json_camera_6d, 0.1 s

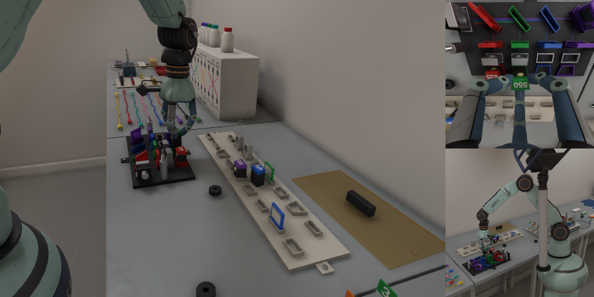R -124 -47 809, -7 91 41, 18 -39 90, 20, tips 0 -19 146, 19 11 146, -11 6 145. Base. Camera 393, 3 -90 -43
{"arm": {"position": [-0.124, -0.047, 0.809], "rotation": [-0.980, -0.140, 0.140, 0.185, -0.395, 0.900], "gripper": 0.020, "thumb": [0.000, -0.019, 0.146], "index": [0.019, 0.011, 0.146], "middle": [-0.011, 0.006, 0.145]}, "base": [0.000, 0.000, 0.000]}

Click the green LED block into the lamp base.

{"arm": {"position": [-0.124, -0.041, 0.811], "rotation": [-0.980, -0.141, 0.139, 0.185, -0.401, 0.897], "gripper": 0.005, "thumb": [0.000, 0.002, 0.135], "index": [-0.007, -0.006, 0.129], "middle": [0.013, -0.007, 0.129]}, "base": [0.000, 0.000, 0.000]}
